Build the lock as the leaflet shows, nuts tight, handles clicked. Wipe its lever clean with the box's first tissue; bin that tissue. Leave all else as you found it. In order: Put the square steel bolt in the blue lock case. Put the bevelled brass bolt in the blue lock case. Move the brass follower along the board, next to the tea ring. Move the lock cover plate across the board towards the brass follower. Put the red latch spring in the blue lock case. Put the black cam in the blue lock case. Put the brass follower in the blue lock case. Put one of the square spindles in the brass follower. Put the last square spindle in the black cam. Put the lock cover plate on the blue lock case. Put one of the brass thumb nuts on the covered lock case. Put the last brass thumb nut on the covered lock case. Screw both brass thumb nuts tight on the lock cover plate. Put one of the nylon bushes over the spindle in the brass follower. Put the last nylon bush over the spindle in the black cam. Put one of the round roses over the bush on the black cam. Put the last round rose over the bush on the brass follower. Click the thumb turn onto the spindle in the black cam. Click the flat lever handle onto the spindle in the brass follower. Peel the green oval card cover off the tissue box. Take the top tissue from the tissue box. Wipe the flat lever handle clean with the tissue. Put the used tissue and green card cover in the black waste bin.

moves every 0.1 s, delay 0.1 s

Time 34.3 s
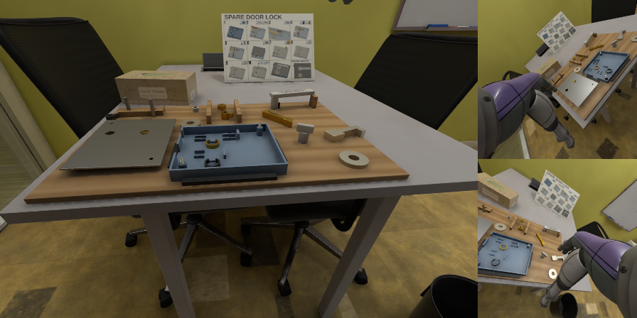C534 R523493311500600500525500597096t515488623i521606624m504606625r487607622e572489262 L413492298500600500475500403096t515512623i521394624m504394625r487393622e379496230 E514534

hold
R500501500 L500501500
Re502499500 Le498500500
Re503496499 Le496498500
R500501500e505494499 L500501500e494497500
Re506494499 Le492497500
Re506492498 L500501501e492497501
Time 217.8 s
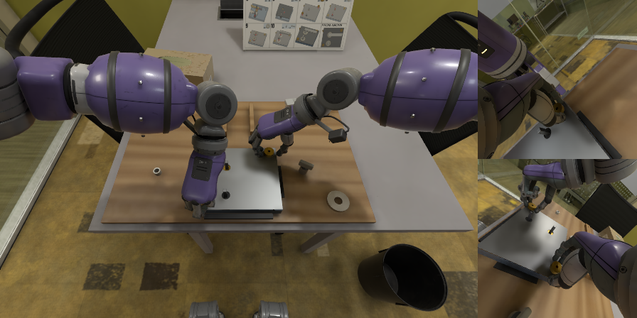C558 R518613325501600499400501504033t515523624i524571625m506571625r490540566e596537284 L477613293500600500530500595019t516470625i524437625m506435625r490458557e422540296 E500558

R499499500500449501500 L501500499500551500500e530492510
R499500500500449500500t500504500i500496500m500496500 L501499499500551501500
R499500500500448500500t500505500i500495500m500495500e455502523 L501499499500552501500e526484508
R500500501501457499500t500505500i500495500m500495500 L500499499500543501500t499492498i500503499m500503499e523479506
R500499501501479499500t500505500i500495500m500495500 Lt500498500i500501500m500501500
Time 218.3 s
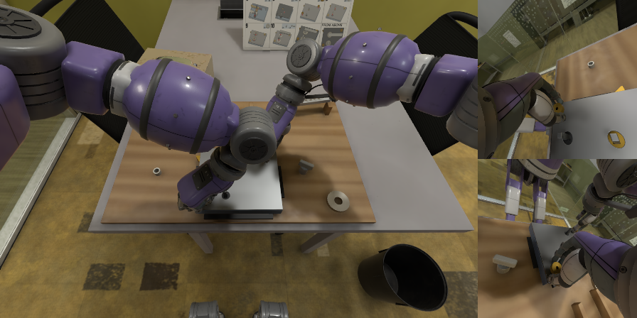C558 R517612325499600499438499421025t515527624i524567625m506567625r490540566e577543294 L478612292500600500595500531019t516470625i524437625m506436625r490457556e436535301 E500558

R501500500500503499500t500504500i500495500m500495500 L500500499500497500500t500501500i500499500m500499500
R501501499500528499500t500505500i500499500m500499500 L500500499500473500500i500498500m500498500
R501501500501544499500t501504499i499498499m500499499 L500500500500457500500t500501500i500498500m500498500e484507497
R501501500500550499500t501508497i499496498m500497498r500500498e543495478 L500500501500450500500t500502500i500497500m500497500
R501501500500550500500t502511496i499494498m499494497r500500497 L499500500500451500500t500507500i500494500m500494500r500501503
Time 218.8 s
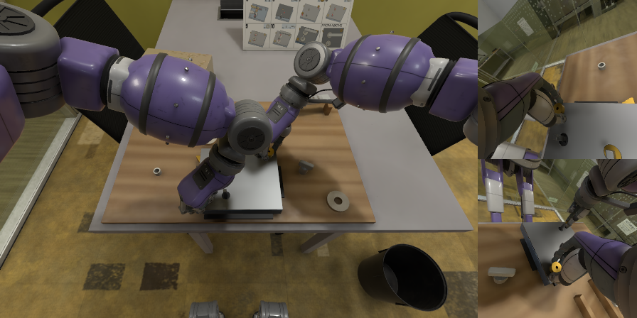C558 R517612325501600500415501448020t515530625i524564625m506565625r490540566e582543292 L478612292500600500578500563024t516472625i524435626m506433626r490457556e435534301 E500558

R501500500500548501500r500500497 L499500500500454500500t500506500m500496500r500501505e473505492
R501500500501545500500r500500497e524479486 L499500500500457500500t500503500r500501505
R500500500501539500500t501509498m500495499r500500497 L500500500500462500500r500501506
R500500499500534501500r500500497 L499500500500467499500r500501505
R500500499500530501500e509499492 L499500500500471499500r500501504
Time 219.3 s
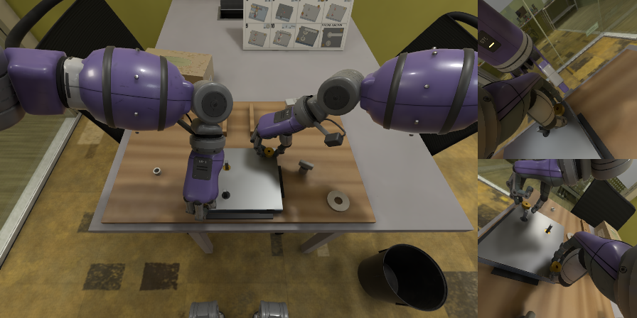C558 R517612325501600500404501527019t516530624i524564625m506564625r490540561e597535283 L478612292499600500507500600034t515478625i524429626m506429626r490459563e421537296 E500558

R499500498500531500500r500501497e510521487 L500500500500469500500
R499501498500536500500e508538483 L500500500500464500500e473499485
R500500499500540500500 L500500500500461500500m501500500
R500500500501545500500r500501498 L499500500500457500500e466497477
R499501500501549500500 L499500499500453499500
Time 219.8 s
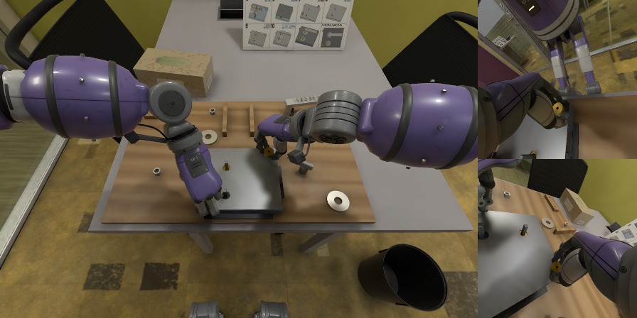C558 R517612324501600499442501581019t515531624i524564625m506564625r490541557e600545277 L477612292499600500442499582034t515478625i524429626m506429626r490460566e406538288 E500558

R499500500501550500500 L499500499501452499500e468493473
R499500500500549500500 L499501499501452500500t500496500i500502500m500503500
R499500500500544500500 L500500500500456500500t500492499i500506500m500506500
R499500500500540499500 L501500499499460499500e483504479
R500500500500534499500t501507498i499496499m500497499r500501500 L501500499500467499500t499494500i500506500m500506500e485515478
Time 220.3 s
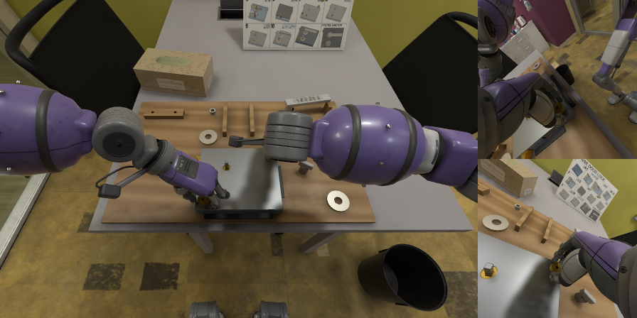C558 R517612325499600500526500596019t515530624i524563625m506563625r490542556e587560282 L477612292499600500400499508025t515472625i524433626m507433626r490460566e391534275 E500558

Rt500502500i500499500m500499500r500501500 L500500500i500506500m500501500
R500500500499498499500t500499500i500501500m500501500r500499500 L500500501500502500500t500501500i500506500
R500500500499480499500t500499500i500502500m500502500r500499500 L500501501500520501500t501497499i499502499m499504498
R500500499500468500500t500499500i500502500m500502500e527484493 L499501501500532501500t501491498i499503499m499506498r500500499e513491518
R500500500500460500500t500498500i500503500m500503500 L499501501500539500500t501487496i498505498m500507498r500500497
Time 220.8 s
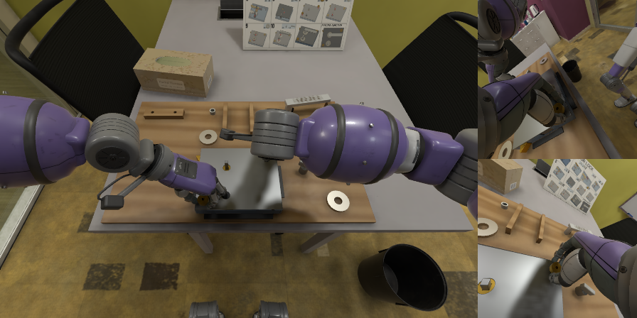C558 R517612325500600500530500596023t515528624i524565625m506565625r490542556e582562283 L477612292499600500400499505020t515471625i524437626m506435626r490460566e388537272 E500558

R500500500500454500500t500495500i500505500m500505500r500500502 L499500501500546500500i499507498
R501500499499451500500r500499505e533475485 L500500501499549500500r500500497e529505527
R501500499499449501500r500498507 L501500500499551500500t500489497m500507497r500500497
R501500500499452501500r500498506 L501500500500547500500e534502526
R500500500500457501500r500500505e509471503 L500500500500542500500r500500497
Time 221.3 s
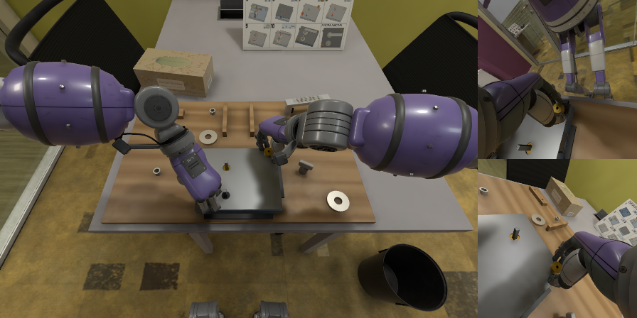C558 R517613324501600499444501583032t515523624i524570625m506570625r490540562e598550277 L477613292500600500441500581018t515470624i524437626m507436625r490460561e402538285 E500558

R500500500500463501500r500500503 L500500500500537501500
R501499501499466501500 L500499500500535501500m499506498r500499497
R501499501499466501500 L500499500500534500500e527497514
R500499501500467501500 L500500500500532500500
R499500501500465500500e488514507 L501500500501535500500r500499499
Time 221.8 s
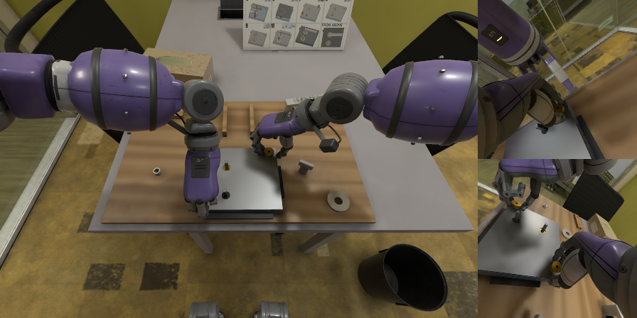C558 R518612324501600500404501529033t515523624i524570625m506570625r490540566e599538280 L477612292500600500506500600018t515470624i524437626m506436625r490459557e418538295 E500558

R499500500500457500500 L501500500501542500500e531491512
R500500500500450500500 L501500500500549501500e535487512
R500500500500449501500 L501500500500550501500r500499499
R499500500500448500500t500506500i500495500m500495500 L500499499500551500500e527489507
R499500500500449500500 L500499499500551500500
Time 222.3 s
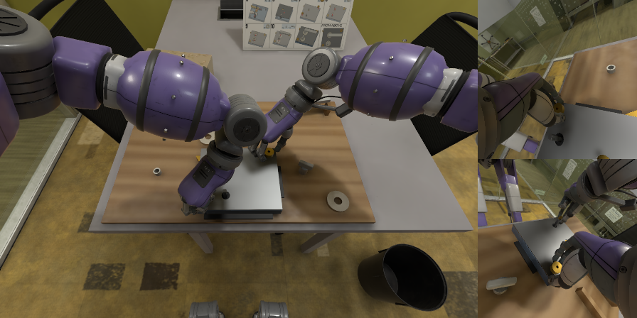C558 R517613325499600500416499447032t515523624i524570625m506570625r490540566e586545288 L478613292500600500579500561018t515470624i524437626m506436625r490457556e434534300 E500558

R500499501500458499500t500505500i500495500m500495500 L500499499500541500500
R500499501500479499500t500505500i500495500m500495500 L500500499500520500500
R500500500t500499500i500495500m500495500
Rt500501499i499499499m500499499 Lt499489497i499505498m501504499
Rt500506498i499498499m500498498r500500499 Lt499488497i499506498
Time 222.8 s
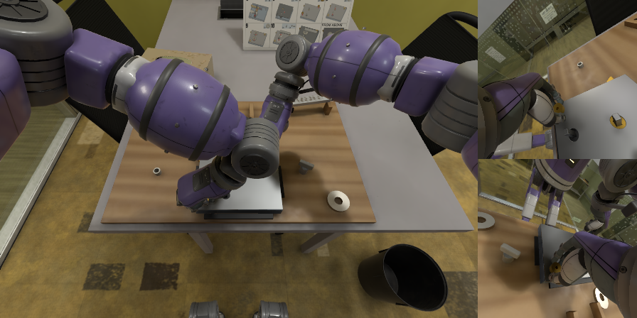C558 R517612325499600499450499414021t515528625i524563626m506563626r490540566e572546295 L478612292500600500599500517018t515470625i524437626m506436625r490457556e440531302 E500558

Rt501511497i499497499m500496498r500500497 L500499500500498500500t499493498i499503499m500503499
R500500500500504500500t501512497i499495499m500495498 L500499500500496500500t500499500i500501500m499501500
R500500499500515500500i499494498r500500497 L500500500500485500500t501501500i500499500m499500499
R500500499501533499500m500494498r500500497 L500500500500467500500t501501500i500498500m500499499e489505498
R500500499501546499500m500495498 L500500500500454500500t500502500i500498500m500498500
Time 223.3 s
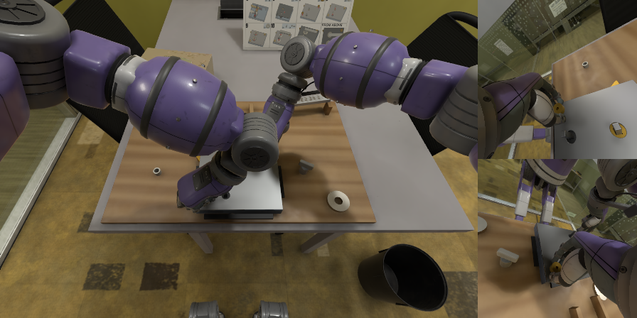C558 R517612325500600500436500423019t515530624i524563625m506564625r490540562e575546294 L478612292500600500594500534021t515472625i524436626m506435626r490457556e439532302 E500558

R501500499500550500500i499495499r500500497e542497476 L500500500500450500500t500502500i500497500m500497500
R501500500500550501500 L499500500500451500500t500505500i500493500m500494500r500501503
R500500500500546501500r500501497 L499500500500455500500i499494500m500496500r500502506e472504492
R500500499500545501500 L499500500500456500500i499497500r500503507
R500500499500542500500 L499500500500459500500r500501506
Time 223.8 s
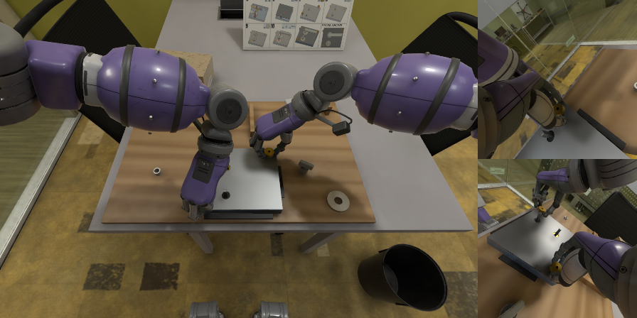C558 R517612325501600499400501503019t515530624i524564625m506564625r490541558e594544283 L478612292499600500531500595033t515477625i524429626m506429625r490459560e427535299 E500558

R500500499500538500500r500501499 L499500500500463499500r500500504e470502487
R499500498500537500500e509517485 L500500500501463499500
R499501498501540500500e503540480 L500500500500460500500
R500500499501544500500r499502499e496544482 L499500499500457500500r500500501
R500500500501548500500 L499500499500454500500
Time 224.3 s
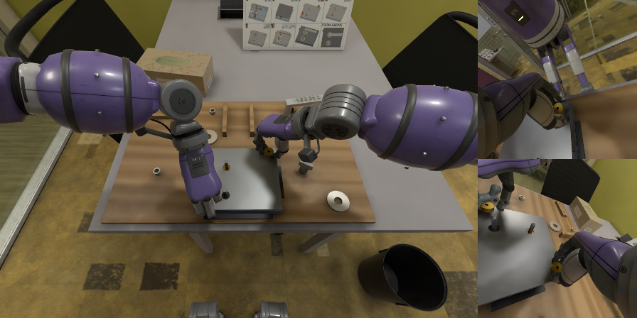C558 R517612324500600499429501570019t514531624i523564625m506564625r490542556e600550275 L477612292499600500457500590033t515477625i523429626m506429626r490459565e410537291 E500558

R499500500501551500500 L499500499500451500500e464496473
R499500500501550500500 L500500500500452499500
R500500501500548499500 L500500500501452500500t500496500i500503500m500503500
R500500500500544499500e462522513 L499500499501456500500t500494500i500506500m500505500e480491480
R499500500500539499500 L500500498500462499500t500494500m500505500e484500481
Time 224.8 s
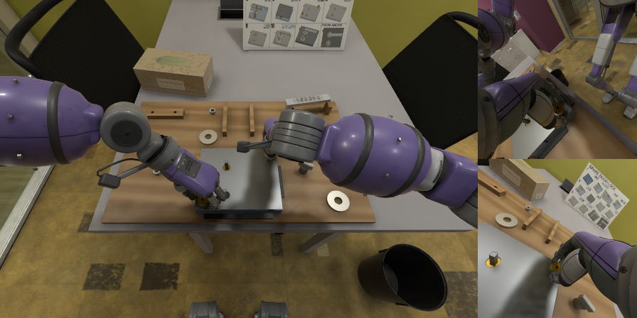C558 R517612324499600500513501599019t515530624i524564625m506564625r489544555e588567275 L477612292499600501402499521030t515475625i523431626m506431626r490459566e393534277 E500558

R500500500500533499500t501507499i500496499m500496499 L501500499499468499500t500494500i500506500m500506500e485514479
Rt500502500i500499500m500499500 L501500501500484499500t500495500i500501500m500500499
R500500500499499499500t500499500i500501500m500501500 L500500501500502500500t500498499i500502499m500502499
R500500500499481499500i499502500m500501500 L500500501500519501500t501494498i500504499m500504498r500500499e508489513
R500500500500468499500t500498500i500502500m500502500 L500501501500531500500t501490497i499506498m500507498r500500497
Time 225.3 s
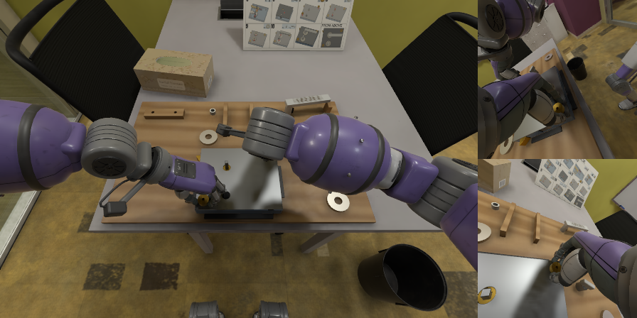C558 R517612325500600500541501591022t515529624i524565626m506565625r489544555e578573278 L477613292500600500400500493021t515470625i524435625m506434625r490459566e388537271 E500558

R501500500500462500500t500498500i500503500m500503500 L499500501500538500500t500488497i499506499
R501500499500456501500t500495500i500505500m500505500r500499502e537477489 L500500501500544500500i499506498r500500497
R500501499500451500500r500499505 L500500501500549500500m500506498r500500497
R501500500499449500500 L501500500500551500500e533504528
R501500500499450501500r500499505 L501500500500550500500r500500497
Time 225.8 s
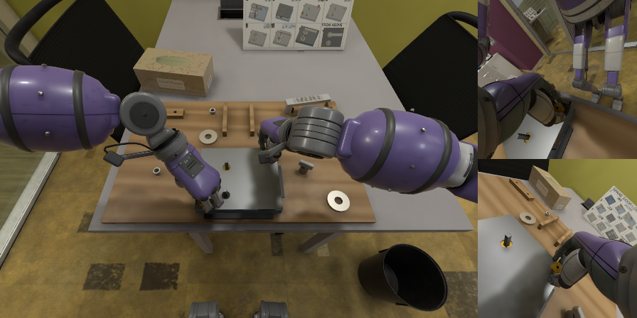C558 R517612324501600500463501593032t515524624i523570626m506570625r489543559e595562274 L477612292500600501425500567019t516469624i524436625m506435625r490459561e398536282 E500558

R501500500499454501500r501499505e513471503 L501499500499546501500
R501500501500457501500r501499504 L501500500499543501500r500499497
R501500501500461501500r500499503 L500500500500540500500e533498518
R501500501499461501500r500499502 L500499500501539500500
R501500501499460500500 L501500500501540501500i499505499r500499498
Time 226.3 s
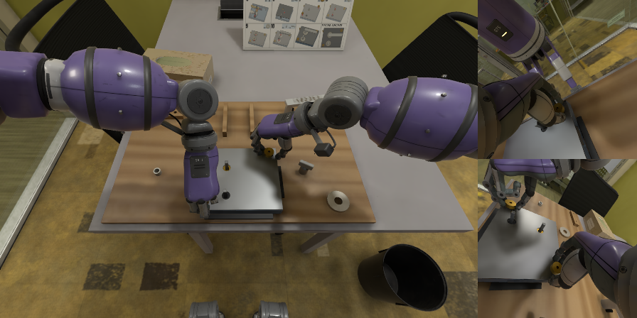C558 R517612324501600500406501535033t515523624i523571626m506571625r490541565e600549276 L477612292501600500499500600019t516470625i524437625m506435625r490458557e416537294 E500558

R500499501500455501500 L501500500500545501500e534495513
R499499500500451501500 L500499499500549501500e535489512
R499500500500449500500 L500500499501551501500e533487510
R499500500500449500500t500504500i500495500m500496500 L500500499500550501500
R499500500500449500500t500505500i500494500m500495500 L500499499500551500500e524489505
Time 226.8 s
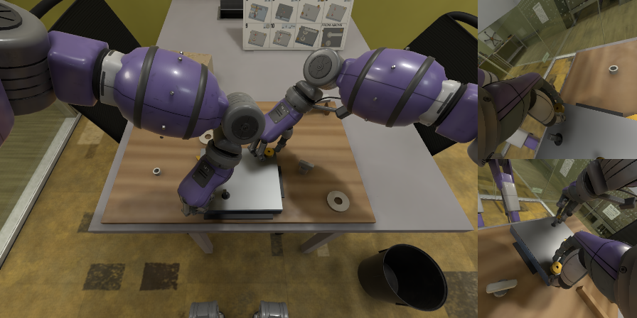C558 R517612324500600500414500449033t515523624i523571626m506571625r490540566e587550286 L478612292500600500577500563019t516470625i524437625m506436625r490458556e433533300 E500558

R499499501500457500500t500505500i500494500m500495500 L500500499500543500500t499492498i499503499m500503499
Rt500504500i500494500m500495500 Lt500498500i500501500m500501500
R500500500500503499500t500504500i500494500m500495500 L499499500501497500500t500501500i500499500m500499500
R501501500501528499500t500499500i500499500m501495500e524500490 L499500500501473500500t500501500i500498500m500498500
R501501500501544499500t500504499i500497499m500499499 L500500500500456500500t500501500i500498500m500498500
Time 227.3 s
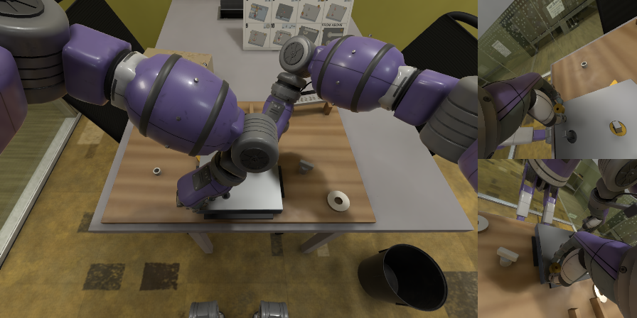C558 R517612325500600500439499421021t515528625i524563626m506563626r490540566e574550293 L478612292500600500595500530022t516472625i524436625m506435626r490458556e440530302 E500558

R501501499500551499500t501509498i499495498m500497498r500500498 L500500500500450500500t500502500i500497500m500497500e477509495
R501501500500551500500t502513497i499493498m500495497r500500497 L499501500500450500500t500506500i500495500m500494500r500501503
R501500500500548501500r500500497e534494476 L499500501500452500500t500505499m500496500r500501505e471505492
R501500500500547500500m500494498r500500497 L500500501500454500500t500503499i500497500r500502506
R501500499500546500500t502510497r500500497 L500500500500456500500r500501506
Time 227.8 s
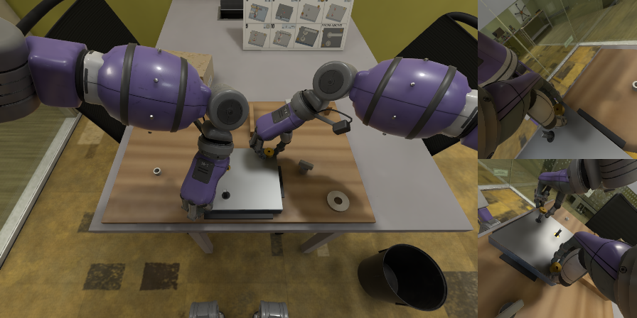C558 R517613325501600499400501500019t515530624i524563626m507564625r490540563e594549282 L477612293500600500533500595033t515477625i524430625m506429626r490459559e427535299 E500558

R500500498501544501500i498493498r500500497e516512480 L499500500500457499500r500501505e467502486
R499501498501543501500r500500497e507534476 L499500500500457499500
R499500499501547500500e497544477 L500500499500454500500r500500502
R500500500500550500500t503510497r500501497 L500500499500452500500
R500500500501552500500 L499500499500450500500e462497473
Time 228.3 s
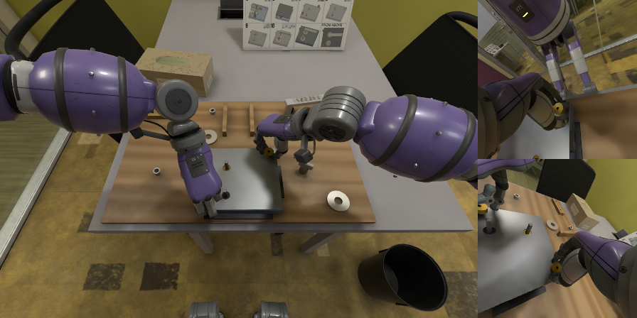C558 R517612324501600499435501576019t514530624i524563626m506564625r490541558e599559271 L477612292499600500449500586034t515478624i524429625m506429626r490460566e409535291 E500558

R500500499501551500500 L499500499501451500500
R500500499501549500500i499493498r500501499 L499500500501453500500e471491475
R499499500501547499500 L500501499500454499500t500496500i500505500m500505500
R499499500500542499500 L500500499500460499500e481498480
R499499500500538499500t502510498r500501500 L501500498500463499500t499496500i500505500m500505500e482513477
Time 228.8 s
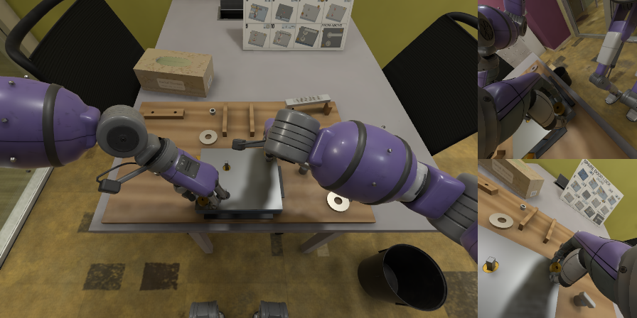C558 R517613324500600499520501598019t515530624i524563626m506564625r490542556e584574272 L477613292499600500401499514029t516476624i524432625m506432625r490460566e392532277 E500558

R499499499501525499500t501505499i500497499m500497499 L501499499500475499500t499496500i500505500m500506500
R499499499501508500500t500501500i500501500m500501500r500499500 L500499501500492500500i499500500m500506500
R500500500500489500500t500499500m500501500r500499500 L500500501500511501500t500496500i500499500m500501499
R500500500500474500500t500498500i499501500m500501500 L499501500500526501500t500496500
R500500500500466500500t500498500i500502500m500502500e534483494 L499501500500535500500t500498499i500504499m500504498
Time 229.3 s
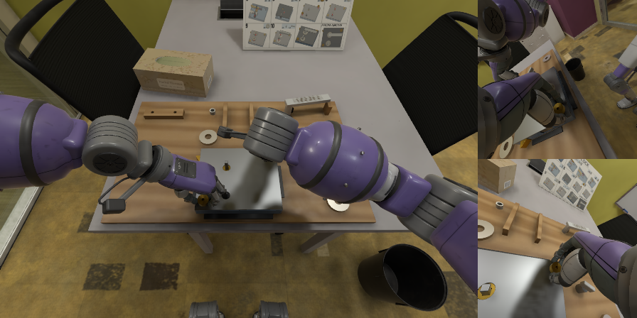C558 R517612324500600500535500594022t515528624i524565626m506565626r490542556e576578274 L477612292499600500400499498021t515471624i524434626m506435626r490460566e388535272 E500558

R500500499500460500500t500497500i500503500m500503500 L500501500500541500500t500495499i499506499m500508498r500500498
R501499500500452500500t500495500i500507500m500505500r500499504 L500500501500548500500t501491497i499508498m500510497r500500497
R501500500499449501500t500497500i500505500r500499505 L500500500499551500500r500500497
R500500500499450501500t500498500r500499505 L500500500499550500500r500500497
R500500500500452501500i500500499r500499506e519471503 L500500500500548500500i499505499r500500497e535502525
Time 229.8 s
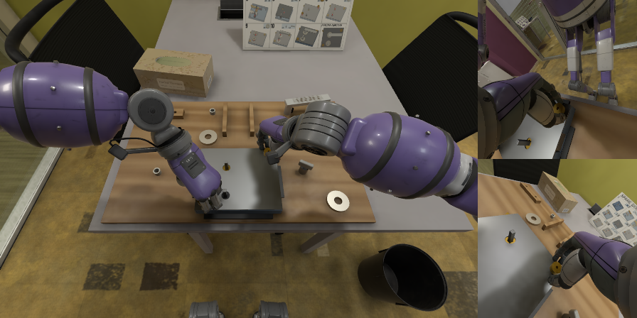C558 R517612324501600499453501588033t515523624i524571626m507571626r490541560e595567270 L477613292500600500433500574019t515470624i524437625m507437625r490460563e400536284 E500558

R501500500500455501500 L500500501500545500500m499507498r500500497
R501500501499457501500r500500503e502477513 L500500501500543501500t501491498i499503499m500506498r500500497
R500499501499455501500 L500500500501544500500t500493498m500505498r500499497
R500499501500454501500r500500501 L500500500501545500500e534495515
R500500501500452501500 L500500500500548501500r500499498
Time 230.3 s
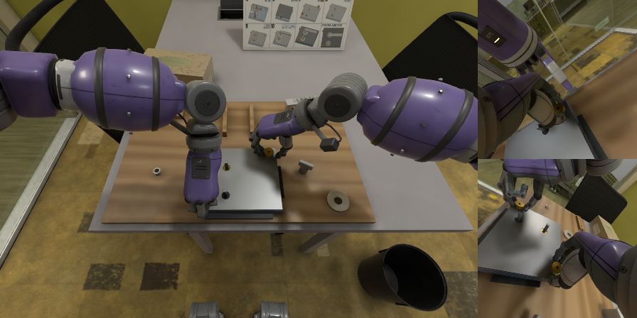C558 R517612324501600500403501522033t515523624i524571625m506571626r490540566e598554275 L478613292501600500512500599019t515471624i524437625m506437626r490459558e419538295 E500558

R500500501500450501500 L500499501500550501500r500499499e535492512
R499500501500449500500 L500499501500550500500t500491498
R499499500500449500500t500504500i500498500m500495499 L500500500500550500500t500490498i499505499m500506498r500499499
R499500500500449500500t500505500i500496500m500494499 L500500500500550500500m500507498e523491505
R500500500500455499500 L501499500500544500500t501490497
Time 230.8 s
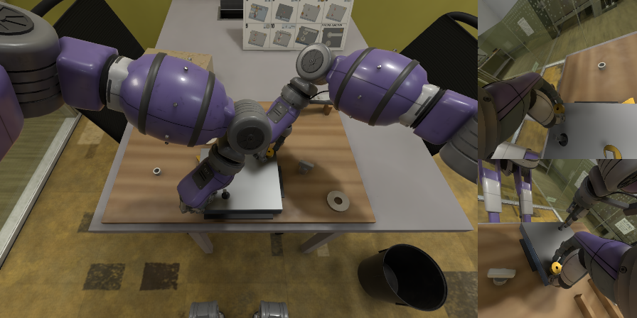C558 R517612325499600500425499434029t515525624i524570625m506568625r490540566e582555287 L478613292500600500588500547019t515471624i523437625m506437626r490458556e435534301 E500558

R500499500500474499500t500504500i500496500m500496500 L500499500500525500500
R500500500t500504500i500496500m500496500
Rt500499500m500496500 Lt501492498i500503499m500505498
Ri500496500m500501500 Lt501493498
R500501501500501499500 L501500500500499500500t500495499i500502499m500503499
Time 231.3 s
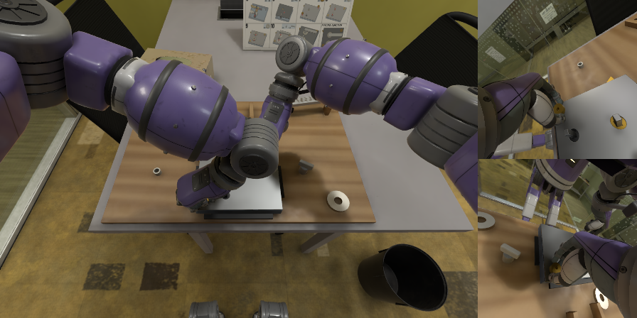C558 R517612325499600500450499413022t515527625i524564625m507564625r490540566e571553293 L478612292500600500599500517019t515471624i524437625m507437626r490457556e440531302 E500558

R501501501500503499500t500502500i500501500m500499500 L501500500500496500500t500499500i500501500m500501500
R501500500500511500500t500506499i499499499m500496499r500500499 L500500500500488500500t500501500i499499500m500499500
R501500500501529500500t501510498i499496499m500494498r500500497e527502488 L500500500500471500500t500501500i499499500m500499500
R500501500500544500500t501512497i499495499m499493498 L500500500500456500500t500502500i499498500m500498500
R500501500500551500500r500500497 L500500500500450500500t500502500i500497500m500498500e478507495
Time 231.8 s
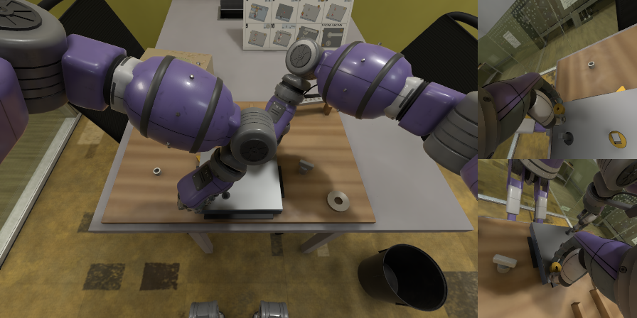C558 R517612325501600500426501433019t515530624i524564625m507564625r490540564e577554291 L478612292500600500588500547023t514473624i523435626m507435626r490457556e438533301 E500558

R501500500500551500500r500500497 L500500500500451500500t500505500i500494500m500493499r500501502
R501500499500551501500t500510497r500500497e537497473 L499500501500450500500m500494499r500501505
R500501499501549501500t500509497i499495498r500500497 L499500500500451499500t501502500m500497499r500502507e465504488
R500501499500548500500m500494497r500501497e521504477 L499500500500453499500r500502506
R499500499500548500500e510523475 L499500500500453500500r500501505
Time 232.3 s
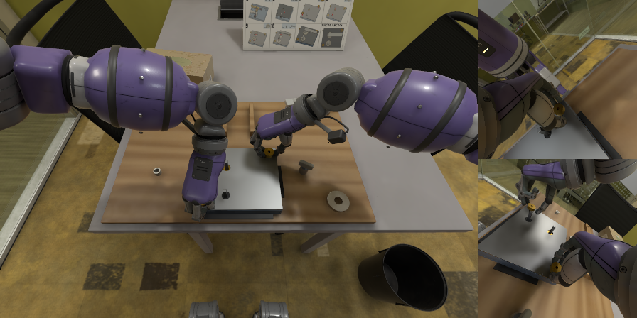C558 R517612324501600500402501521019t515530624i523564625m506564626r490540559e597554277 L477612292500600500512500599033t515477624i523429626m507429625r490459562e423537297 E500558

R500500499500548500500e500535475 L500500500500452500500
R500500500501550500500r500501498 L500500499500451500500
R500500500501551500500 L499500499500451500500e461499474
R500500500501552500500 L499500499500449499500
R500500500500550499500t501509498r500501499 L499500499501451499500e467493472
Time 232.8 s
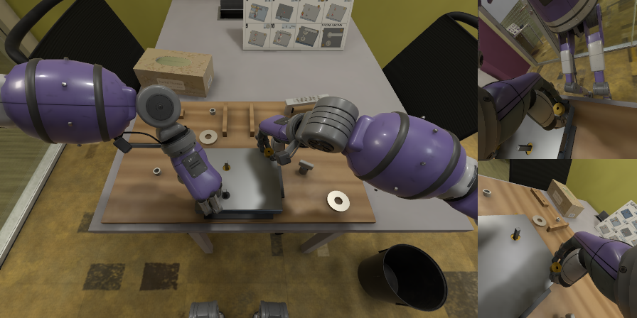C558 R517612324500600499459501591019t515530624i523564625m506564625r490542556e596568267 L477612292499600500428499569033t515477624i523429626m507429625r490460566e402537286 E500558

R500500500500550499500 L499501499501452500500t500499500i501503500m500502500
R500500500501545499500 L500500500500457500500t500496500i501505500m500505500
R500500500500540499500 L501500499500461499500i500505500e484503480
R500500500500533499500t500506499i500497500m500496499 L501500499500468499500t500496500i500506500m500505500e486514479
Rt500502500i500499500m500499500 Lt500497500i500506500m500505500
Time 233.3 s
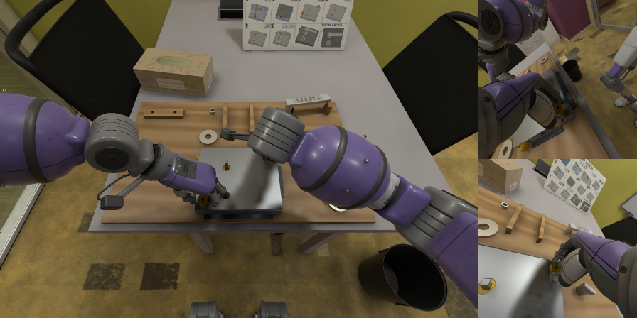C558 R517612324499600500541501591019t515530624i523563625m506563625r490543556e576582270 L477612292500600500400500493025t515473624i524434626m507433625r490460566e389535273 E500558

R500500499500496499500t500499500i500501500m500501500 L500500500500503500500t500497500i500501500m500502500
R500500500500478499500i500502500m500502500 L500501500500521501500t500497500m500500499
R500500500500467500500t500498500i500502500m500502500 L499501501500533501500t500499500i499504499m499502499e514490520
R500500500499459500500t500498500i500503500m500503500e540480494 L499500501500541500500t500495499i499507499m499505499r500500499
R501500499499453500500t500496500i500503500m500504500 L500500501500547500500t500491497i499509497m500507498r500500497
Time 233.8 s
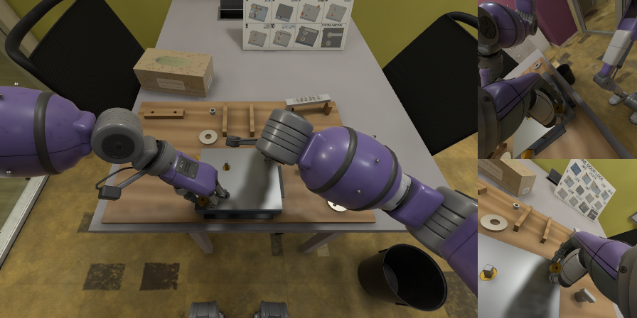C558 R517612324500600500514500599024t515527624i524566625m506566625r490543556e579580269 L477612292499600500402499521021t516471624i524436626m506435625r490460566e390535274 E500558

R501500499500449501500m500504500r500499502 L500500501499550500500t500490497i499509498
R500500500500449501500i500502500r500499505 L500500501499550500500r500500497
R500499500500450501500i500502500r500499505 L500500501500550500500t501491498i499507498r500500497e538503528
R500499500499451501500t500499500r500499506 L500500501500549500500
R501499501499452501500i500501500r500499505e506473515 L500500500500548501500r500500497e538497522
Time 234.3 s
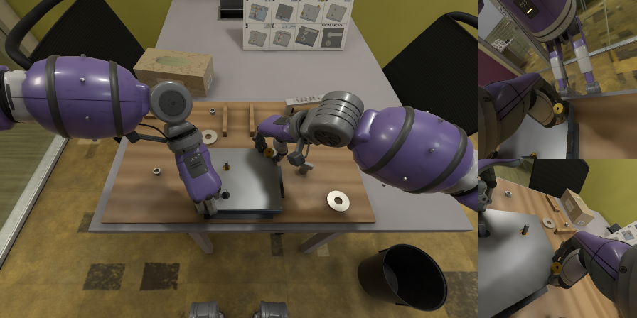C558 R517612324501600500428501569031t515524624i524570625m506570625r490542561e597566268 L477612292500600500459500591019t515470624i525438626m507436625r490460561e406538288 E500558

R501499502500453501500r500499504 L500500500501547501500
R500499502500454501500 L500500501501546500500t501492498i499505499m499504499r500499497
R499500500499452501500 L500499501500547500500t501493498i499504499m499503499e535493514
R499500501499450501500r500500501 L501499500500549501500t502492498i498505499m500504499e535487513
R500499501500449501500 L501500500500550501500t502493498r500499499e532488510
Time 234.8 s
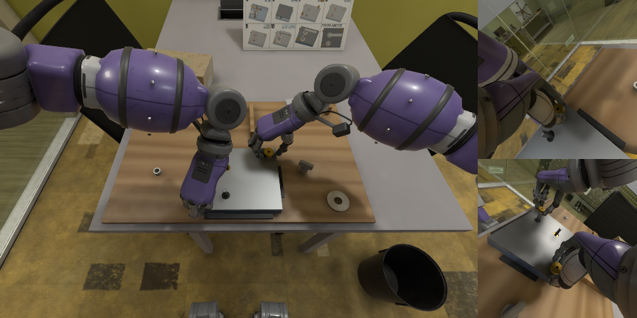C558 R517613324501600500401501486032t515523624i524570625m506570625r490540565e593558278 L477613292500600500547500588019t515471624i524438626m506436625r490459557e426537298 E500558

R500499500500448500500t500504500i500497500m500496500 L501500500500551500500t501493498
R499500500500448500500t500505500i500496500m500495500 L500500500500551500500t500492498i499507498m500504498r500498499e523489505
R499500501500457500500i500496500m500495500 L500500500500542500500t500495499i500504499m500503499r500499500
Rt500504500i500496500m500495500 Lt500499500i500501500m500501500r500501500
R500500500500504499500t500499500i500496500m500495500 L501499500500496500500t501500500i500499500m500499500
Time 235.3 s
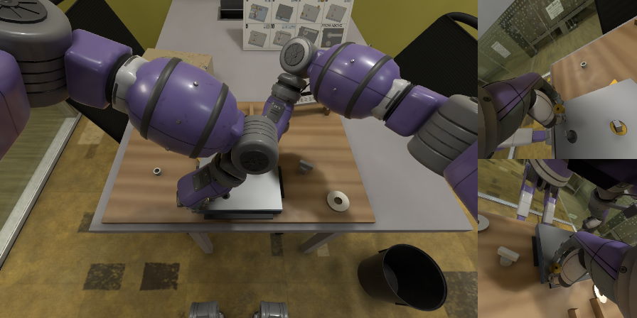C558 R517612325499600500447499415023t515527624i524566625m506565625r490540566e573556291 L478613292500600500598500520019t516471624i524437626m506436625r490457556e440531302 E500558

R501501500500528499500i500496500m501498500 L500500500500472500500t500501500i499498500m500498500
R501501500500544499500t500502499i499500500e538506479 L500500500500455500500t500502500i499498500m500498500e482508497
R501501500500550499500t500507499i499499500m500497499r500500499 L500500500500450500500t500502500i500497500m500497500
R501501500500552500500t501511498i499497499m499494498r500500497 L500500500500449500500t500505500i500492500m500495500r500500503
R501500500501552500500t501511497i500495498m499493497 L499500500500449499500t500503500i500494499r500501505e469506491
